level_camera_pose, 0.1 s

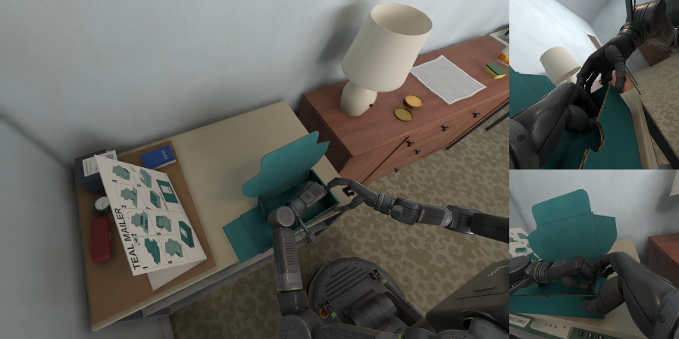R 301 748 317, -83 55 -10, -31 -29 91, 61, tips 13 6 124, 23 82 125, 9 82 123, -12 85 121, -21 40 54. L 280 793 348, 53 75 40, -56 66 -51, 0, tips 12 -35 124, 19 -44 121, 7 -43 66, -10 -41 61, -21 -40 55. Base. Camera 1629, 3 87 50, 100 -4 0
R575687329417555490469471591061t500500500i500500500m500500500r500500500l500500500 L570698337553575540444566449000t500500500i500500500m500500500r500500500l500500500 B500500500

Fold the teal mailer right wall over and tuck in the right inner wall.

R574689327418555484465473590061i499499500m499500500r504485499l501500501 L572700337552576537443564449000t501496499i500491503m500499502r500500501
